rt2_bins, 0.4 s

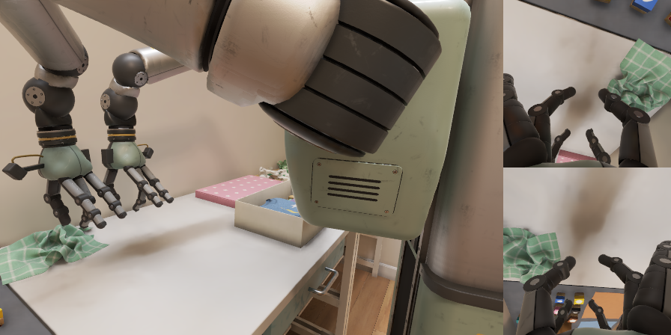R 535 -24 125, -10 7 -99, -99 -5 10, 35, tips 0 -27 145, 23 101 130, 0 25 147, -23 103 129. L 553 97 128, -10 -5 -99, 99 -5 -9, 35, tips 0 27 145, 23 -102 129, 0 -25 147, -23 -103 129. Base. Camera 64 481 352, 31 -93 -19, -95 -32 5

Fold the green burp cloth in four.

0 160 133 116 126 119 132 184 128 128 128 128 128 128 128 128 128 128 128 128 163 136 118 133 119 120 185 128 128 128 128 128 128 128 128 128 128 128 128 128 128 128
